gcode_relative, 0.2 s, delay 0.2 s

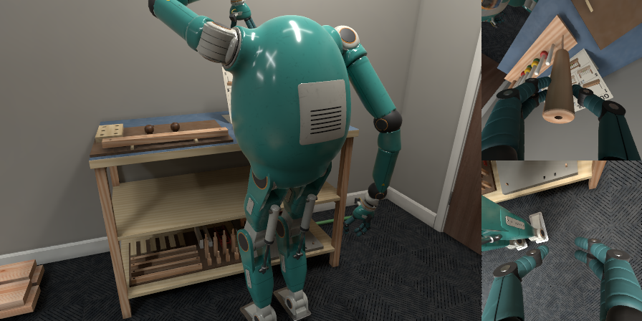R -99 -324 413, 30 13 -94, -24 -95 -21, 39, tips 0 -29 145, 12 28 147, -12 28 147. L 340 -35 1198, 18 -28 -94, 83 56 -1, 29, tips 0 22 145, 12 -24 146, -12 -24 146. Base. Camera -954 673 1237, 82 -43 -37, -47 -88 -1

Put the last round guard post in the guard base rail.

T1 G91 G1 X0.0 Y0.0 Z0.0 A0.0 B0.0 C0.0 S39.7
T2 G91 G1 X-0.1 Y0.0 Z-4.5 A0.0 B0.0 C0.0 S14.6
